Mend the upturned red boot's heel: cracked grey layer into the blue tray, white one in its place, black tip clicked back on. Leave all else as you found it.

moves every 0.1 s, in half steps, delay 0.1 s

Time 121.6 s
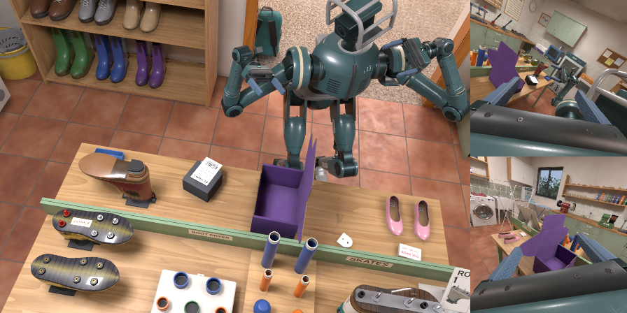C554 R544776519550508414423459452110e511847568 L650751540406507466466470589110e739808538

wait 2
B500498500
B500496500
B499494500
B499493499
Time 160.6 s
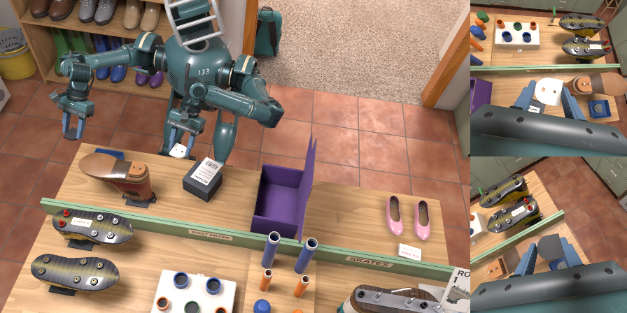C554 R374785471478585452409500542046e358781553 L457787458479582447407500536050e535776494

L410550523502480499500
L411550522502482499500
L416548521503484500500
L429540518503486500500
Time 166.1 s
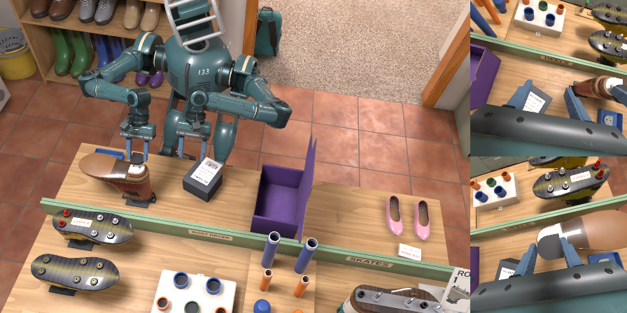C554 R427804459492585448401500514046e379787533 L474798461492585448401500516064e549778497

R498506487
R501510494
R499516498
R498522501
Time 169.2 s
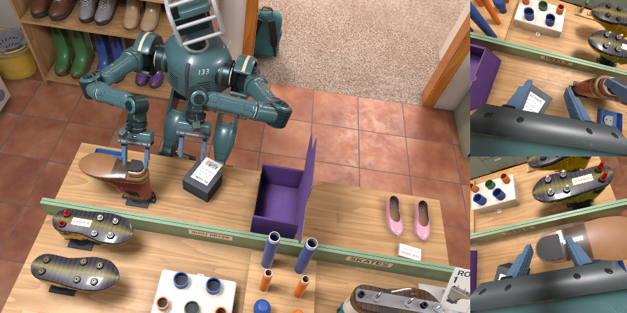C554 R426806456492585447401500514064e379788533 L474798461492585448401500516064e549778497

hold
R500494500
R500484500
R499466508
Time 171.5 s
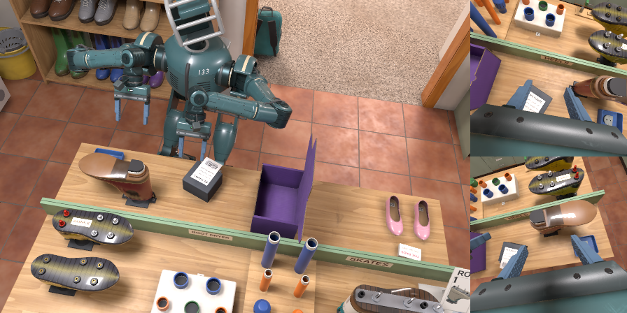C554 R422783486492585448401500514085e368770548 L474798461492585448401500516064e549778497

done
